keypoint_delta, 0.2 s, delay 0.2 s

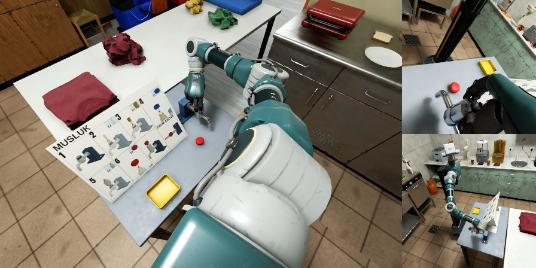R -7 582 525, 1 100 0, -11 0 -99, 35, tips 13 21 124, 24 71 125, 6 71 125, -10 43 56, -22 42 51. Base. Head -57 57. Camera 728, 0 84 54, 100 0 0

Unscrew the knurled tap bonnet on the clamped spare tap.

R501501499532499497473500503t502495500i500505500m500505500r500500501l501499501 B500500500 E500500
